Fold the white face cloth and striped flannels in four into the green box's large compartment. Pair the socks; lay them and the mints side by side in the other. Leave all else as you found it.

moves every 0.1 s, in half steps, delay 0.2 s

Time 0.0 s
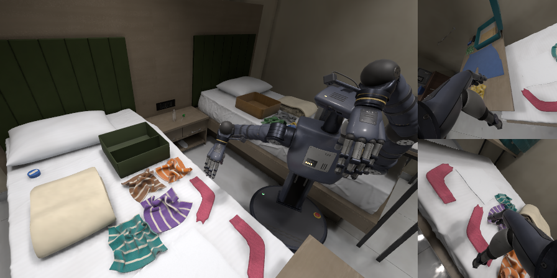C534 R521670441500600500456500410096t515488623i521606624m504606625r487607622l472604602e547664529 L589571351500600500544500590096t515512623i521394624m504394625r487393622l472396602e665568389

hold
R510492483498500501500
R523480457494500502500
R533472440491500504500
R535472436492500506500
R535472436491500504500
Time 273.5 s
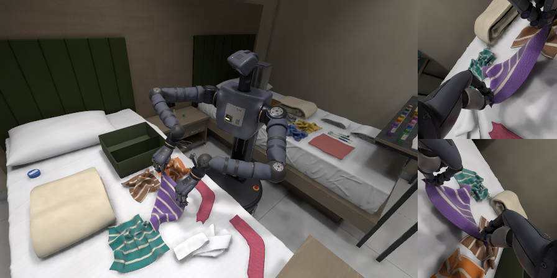C534 R450677441486599507446498416000t515543625i522552626m505550627r488547622l472549609e430610526 L481687404504599489588501548000t517460625i522448626m507450626r487453622l472451609e581639409

R498472484496506501500 L502454479
R500474486497506500500 L502452479498500501500
R500474486497508500500 L502450479498500501500
R498472484497508500500 L503452480498500501500
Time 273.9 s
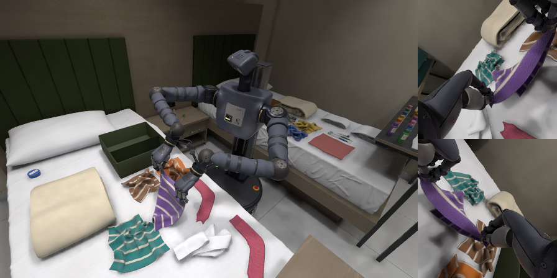C534 R450671437487599505442496419000t515543625i522551626m505550627r488547622l472549609e431607524 L482676399503599488587503548000t517460625i522448626m507450626r487453622l472451609e582634407

R496468483496506501500 L501454477498498504500
R491464480494502502500 L494456475498498504500
R489460478495500503500 L492458474498500504500
R487460478495500503500 L490460475497500507500
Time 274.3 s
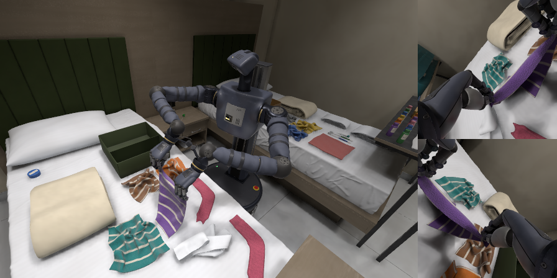C534 R449665434487599503437495422000t515543625i522551626m505550627r488547622l472549609e432605522 L482666394501599487587506549000t517460625i522448626m507450626r487453622l472451609e583630406

R487458478493502505500e507476493 L490458475497500507500
R487458478493502505500 L492458474497498507500e498478497
R488458479495502503500 L492458474497498507500e498476497
R489460478494500502500 L490458473497498507500
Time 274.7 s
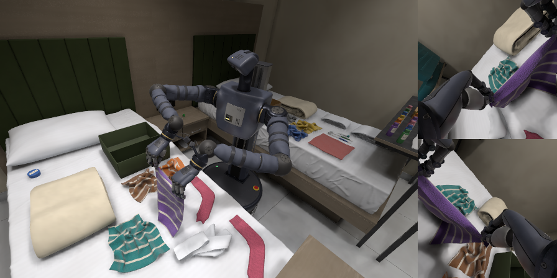C534 R446655428484599499437489423000t515543625i522551626m505550627r488547622l472549609e433601520 L479656388497599485587510549000t517460625i522448626m507450626r487453622l472451609e582627406

R488460476493500505500 L490460475497500507500
R487458478493500505500 L490460475496500505500
R488466484 L493468480498500504500
R495484493498502501500 L497484490
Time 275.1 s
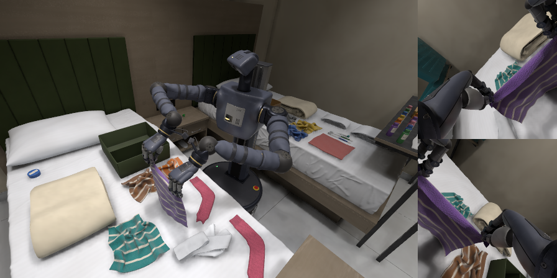C534 R443647423482598495437484424000t515543625i522551626m505551627r488547622l472549609e434598519 L477647382492598483586515549000t517460625i522448626m507450626r487453622l472451609e581622405

L500496497498500501500
hold
hold
hold
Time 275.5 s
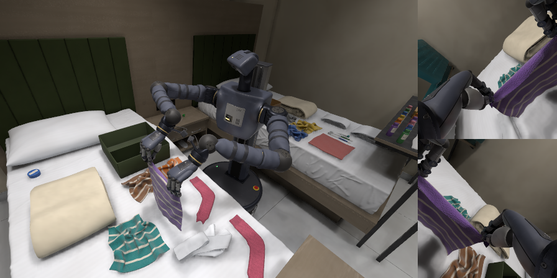C534 R442643421481598494437483425000t515543625i522551626m505551627r488547622l472549609e435597518 L476643380490598482585517549000t517460625i522448626m507450626r487453622l472451609e580621405

hold
hold
hold
hold
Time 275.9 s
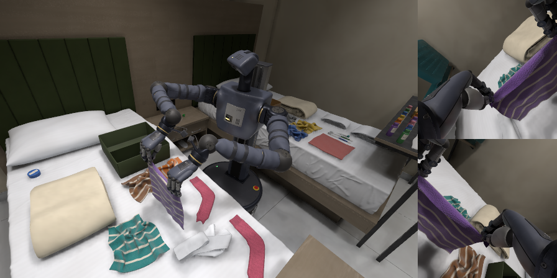C534 R442643421481598494437483424000t515543625i522551626m505551627r488547622l472549609e435597518 L476644380490598482585517549000t517460625i522448626m507450626r487453622l472451609e580621405

hold
hold
hold
L500500500
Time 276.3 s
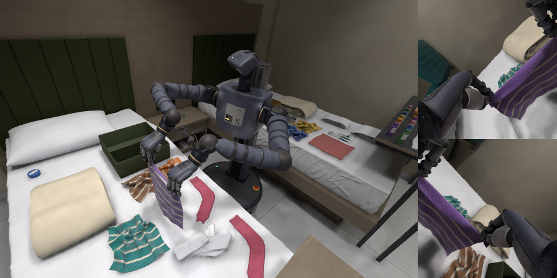C534 R442643421481598494437483424000t515543625i522551626m505551627r488547622l472549609e435597518 L476644380490598482585517549000t517460625i522448626m507450626r487453622l472451609e580621405

hold
hold
R488506494498498501500 L491506494
R479512488 L482512488498498501500
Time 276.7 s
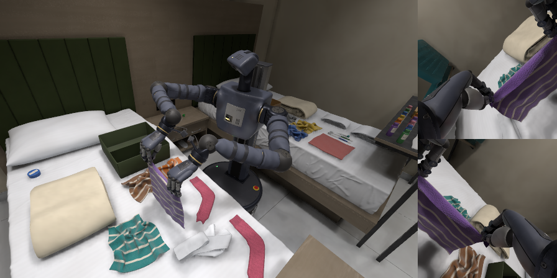C534 R442643421481598494437483425000t515543625i522551626m505551627r488547622l472549609e435597518 L476644380490598482585517549000t517460625i522448626m507450626r487453622l472451609e580621405

R472516485498498501500 L477514485498498504500
R474514484497498502500 L477514485498498504500
R475512486 L478514486
R478514486497500502500 L481514487498498501500
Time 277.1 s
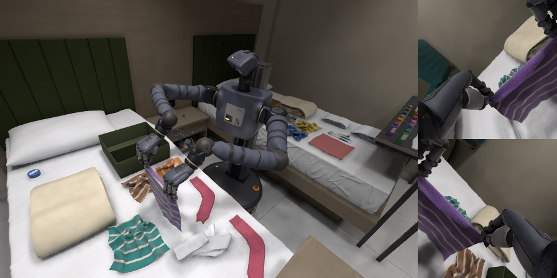C534 R439646419480598492438482424000t515543625i522551626m505551627r488547622l472549609e435599517 L473646378489598481585519550000t517460625i522448626m507450626r487453622l472451609e577622406

R487516492 L490514493
R498516501 L500514500498500501500
R503512505 L505514504
R505514504e500500500 L505514504
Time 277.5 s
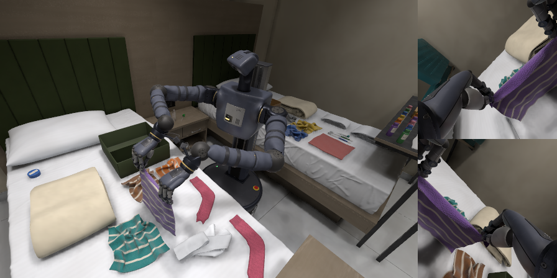C534 R434649416479597491438480424000t515543625i522552626m505551627r488547622l472549609e435601517 L469649376488597481584520551000t517460625i522448626m507450626r487453622l472451609e573623407

R505516504 L505516504
R506516505 L507516503
R511518512502500499500 L514518510500500497500
R520520518503500498500 L520520518502500496500
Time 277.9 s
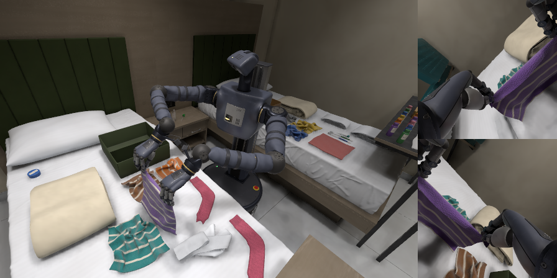C534 R435652417479597490438479424000t515543625i522551626m505551627r488547622l472549609e435602517 L470653377488597480584521550000t517460625i522448626m507450626r487453622l472451609e575625407

R524522520505500497500 L524522520504500495500
R524522520507500495500 L525522519504500495500
R522522521507500495500 L524522520504500495500e519502496
R523522523505500497500 L524522520503500493500
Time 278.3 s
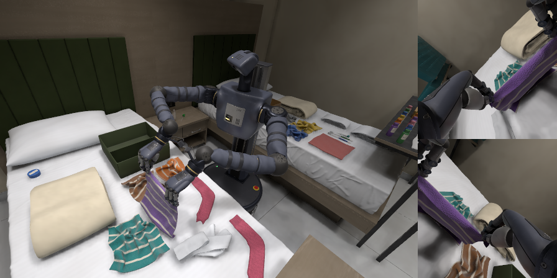C534 R440657420481598493438483423000t515543625i522551626m505551627r488547622l472549609e434604518 L474657380491598482584517551000t517460625i522448626m507450626r487453622l472451609e578627406

R525526522505500497500 L525524522503500493500
R526530523505500497500 L526530523504500495500
R526530523505500497500e498502504 L528532522504500495500
R526530523505500497500 L528532522503500493500
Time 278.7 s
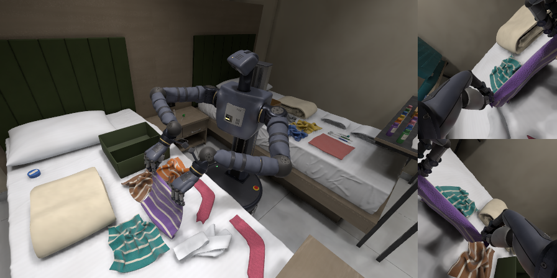C534 R445663425484599497438487423000t515543625i522551626m505551627r488547622l472549609e433605518 L480663385495599484585513551000t517460625i522448626m507450626r487453622l472451609e583629406

R528530522504500495500 L528530522503500493500
R528532522505500494500 L526530523504500495500
R526530523507500495500 L526532523504500495500
R529530524505500497500 L528530522504500495500
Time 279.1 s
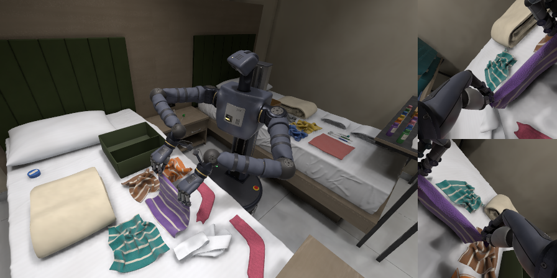C534 R451669430487599500437492422000t515543625i522551626m505551627r488547622l472549609e433607519 L486669390499599487585508551000t517460625i522448626m507450626r487453622l472451609e587632406

R529530524505500497500 L529530524503500493500
R526532523505500497500 L528530522503500493500
R526530523505500497500 L526532523504500495500
R525528522505500497500 L525530522504500495500
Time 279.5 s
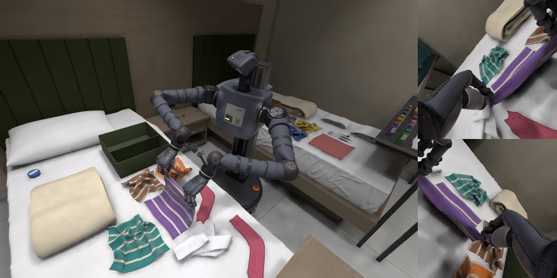C534 R457676435490599504437496422000t515543625i522551626m505551627r488547622l472549609e433611518 L492676395503599489586504552000t517460625i522448626m507450626r487453622l472451609e592635406

R515518514503500498500 L516518513e512498499
Le506494498
hold
R500500500
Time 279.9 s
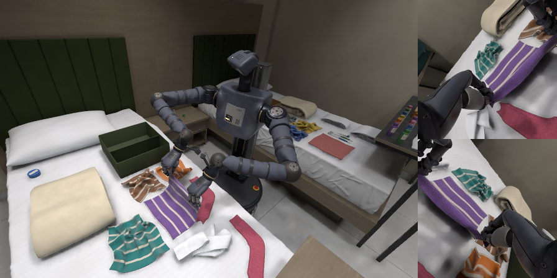C534 R462681439492599506437499422000t515543625i522552626m505551627r488547622l472549609e433614518 L496681399505599491586500552000t517460625i522448626m507450626r487453622l472451609e595636406

hold
hold
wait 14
R491506491503498498500 L494506492502498496500
R483514483505498497500e503498493 L486514483504496495500
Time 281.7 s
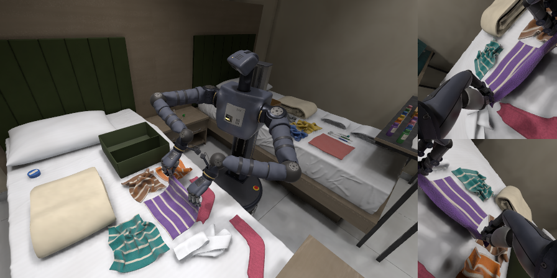C534 R462681439492599506437500422000t515543625i522551626m505551627r488547622l472549609e433614518 L496681399505599491586500552000t517460625i522448626m507450626r487453622l472451609e595636406

R478518479505498497500 L482518481504496495500
R478516479505498497500 L483516480501496494500
R479516478504500495500 L485514482501494494500
R479516478504500495500 L483516483504494495500
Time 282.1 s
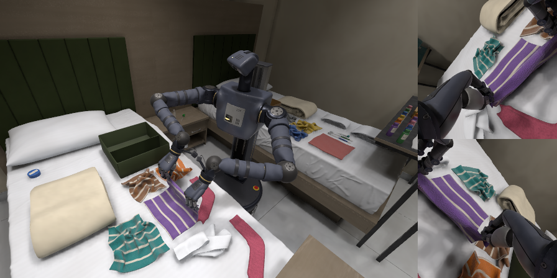C534 R458684435494599510438504421000t515543625i522552626m505551627r488547622l472549609e434614517 L493684396509599494584496554000t517460625i522448626m507450626r487453622l472451609e591637407

R478518479507500495500 L483518480505496494500
R479518481508500494500 L483518480504498492500
R481518479508500494500 L485518482506500491500
R481518479508500494500 L485518482506500491500
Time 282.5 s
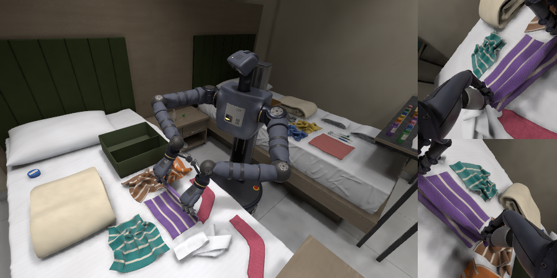C534 R454688431498599514439510422000t515543625i522552626m505551627r488547622l472549609e435616514 L490688392514599497582490556000t517460625i522448626m507450626r487453622l472451609e585637408

R481520479510502493500 L485518482506498491500
R479520478509502491500 L485520482505498489500
R479518478507502493500 L485520482505500489500
R481518479508500494500 L485518482506500491500
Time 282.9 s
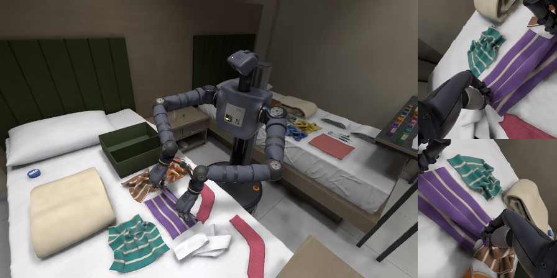C534 R450692426503598521439518423000t515543625i522552626m505551627r488547622l472549609e437619510 L486692388521598502581482556000t517460625i522448626m507450626r487453622l472451609e577637409

R483518483508500494500 L486518483506498491500
R485518486508502494500e519506475 L487518485504498492500
R485518486508502494500 L488516486503498493500
R485518486507500495500 L489516488505500494500
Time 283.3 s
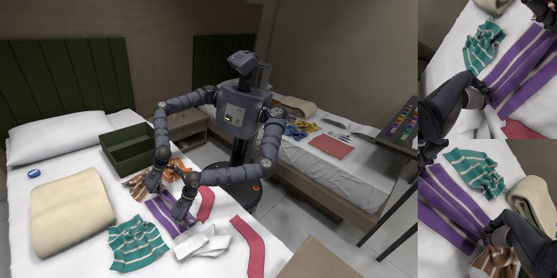C534 R446696422509596527439526425000t515543625i522552626m505551627r488547622l472549609e441622506 L483696385528596507579473556000t517460625i522448626m507450626r487453622l472451609e568637412

R485518486507500495500 L489518488505500494500
R485518486507502495500 L488518486504498492500
R485518486507502495500 L488518486504498492500
R486516488507502495500 L490516490504500492500
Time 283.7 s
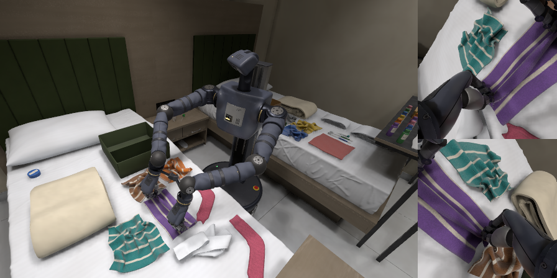C534 R443700419513594532440533427000t515543625i522552626m505551627r488547622l472549609e446624500 L481700382533594511577467555000t517460625i522448626m507450626r487453622l472451609e560637416

R491510494 L497510495502500496500
R497504500502500499500 L499502498
L502500499
hold
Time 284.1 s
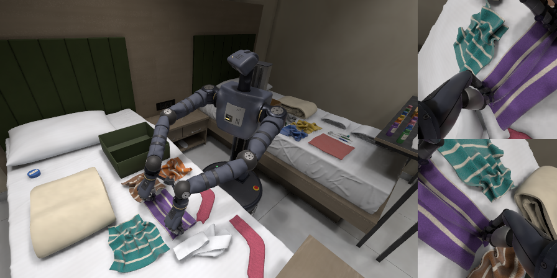C534 R441703417516592535440538429000t515543625i522552626m505551627r488547622l472549609e451627496 L479703380536592514575462554000t517460625i522448626m507450626r487453622l472451609e551636421

Rt506541476 Lt504457475i497525487
Rt504527485i498488494m500494494r499507501l498506501 Lt502470485i498515494m498504496r499493501l499494502
Rt501499497i499506499m499510498r499516501l498515501 Lt499498497i499495499m498489500r499483501l498485502
Rt500479500i499518500m499518499r499527502l499522501 Lt497519500i499482500m499479500r499476500l500479501
Rt500475500i499520499m499521500r500518500l501519499 Lt496524500i499479499m499482500l501479499
